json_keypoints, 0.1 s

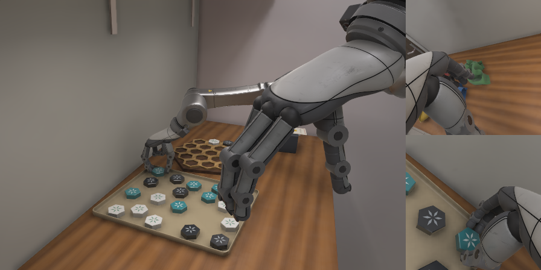R 605 -695 25, 0 0 -100, 84 -54 0, 36, tips 14 24 134, 25 76 136, 7 77 135, -11 44 68. L 613 5 351, 0 0 -100, -100 0 0, 104, tips 9 10 133, 25 -112 135, 6 -113 135, -11 -113 131. Base. Camera 793 254 514, -31 -88 -36, -95 32 4
{"right": {"points": [605.3, -695.6, 145.5, 581.5, -680.2, 25.5, 628.9, -710.4, 25.4], "thumb": [14.2, 23.8, 134.1], "index": [25.4, 76.0, 135.6], "middle": [6.7, 76.6, 135.4], "ring": [-10.5, 43.6, 67.6]}, "left": {"points": [613.5, 4.6, 470.7, 551.4, 4.8, 350.8, 675.1, 4.8, 350.5], "thumb": [8.8, 9.9, 133.1], "index": [24.9, -112.4, 134.9], "middle": [6.5, -112.6, 135.3], "ring": [-11.3, -113.2, 131.3]}, "base": [0.0, 0.0, 0.000]}

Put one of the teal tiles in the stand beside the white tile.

{"right": {"points": [603.7, -697.8, 159.5, 586.1, -685.9, 39.6, 620.8, -708.8, 39.5], "thumb": [15.0, 33.1, 132.6], "index": [24.8, 71.0, 134.8], "middle": [6.6, 72.8, 134.5], "ring": [-10.5, 43.6, 65.3]}, "left": {"points": [613.6, 4.6, 470.7, 551.4, 4.8, 350.9, 675.1, 4.8, 350.5]}, "base": [0.1, 0.1, 0.000]}
